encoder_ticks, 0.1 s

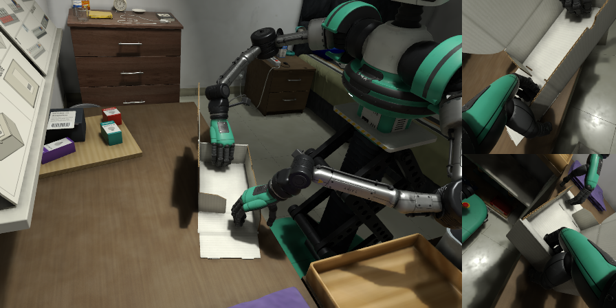R joints 69 46 -86 88 99 -53 -60, 477 -127 780, 3 -8 -100, 0 100 -8, 31, tips 15 24 124, 21 70 126, 4 69 125, -12 70 121, -28 72 109. L joints 36 46 -45 101 56 -62 0, 484 167 787, -14 4 -99, -77 62 13, 57, tips 15 -11 124, 21 -83 126, 4 -83 125, -12 -83 121, -28 -85 109. Torso joints 262. Base. Camera 823 692 1402, -34 -75 -56, -93 34 11
2836,2574,1067,3049,3180,1450,1369,31,15,24,124,21,70,126,4,69,125,-12,70,121,-28,72,109,2453,2574,1541,3196,2681,1339,2045,57,15,-11,124,21,-83,126,4,-83,125,-12,-83,121,-28,-85,109,262,0,0,2048

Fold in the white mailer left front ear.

2833,2571,1062,3043,3173,1450,1368,32,15,24,124,21,72,126,4,70,125,-12,69,121,-28,72,109,2425,2582,1540,3225,2640,1342,2105,57,14,-11,124,21,-83,126,4,-83,125,-12,-83,121,-28,-85,109,262,0,0,2048
